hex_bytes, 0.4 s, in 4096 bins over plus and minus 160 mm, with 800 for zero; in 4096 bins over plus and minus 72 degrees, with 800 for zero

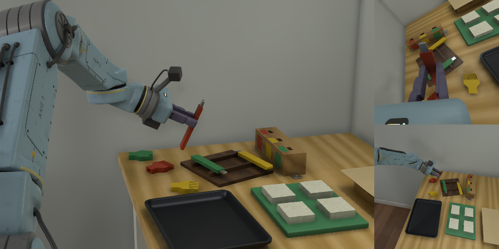R 4 397 1262, 88 45 17, 10 16 -98, 18. Camera 528, 0 31 95, 100 1 0

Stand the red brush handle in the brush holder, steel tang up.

B087B6B778338E079EFFF
